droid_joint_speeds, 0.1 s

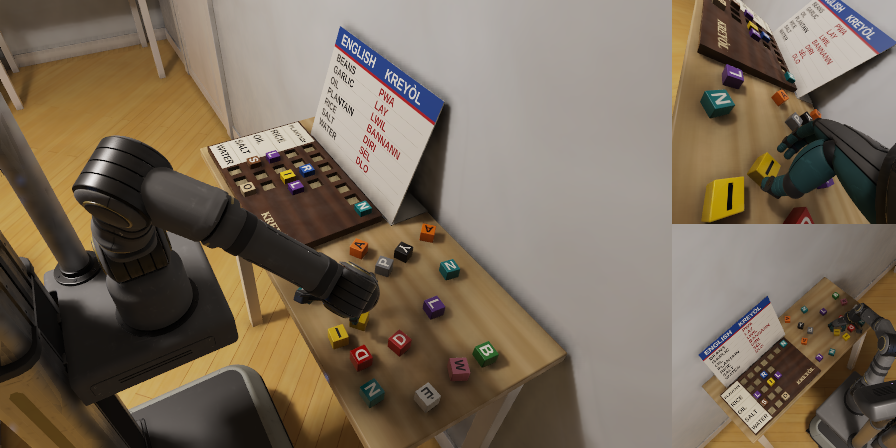R joints -91 -28 -134 113 -156 -47 77, 381 -198 46, 1 0 -100, 76 65 1, 37, tips 13 15 105, 17 64 105, 3 64 105. Torso joints 468. Base. Camera 102 -632 755, 34 64 -69, 88 -47 0

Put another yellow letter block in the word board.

[-0.02, -0.02, -0.01, -0.01, -0.01, 0.01, 0.01, 0.54, 0.000, 0.000, 0.000, 0.000, 0.000, 0.000, 0.000, 0.000, 0.000, 0.000, 0.000, 0.000, 0.00]
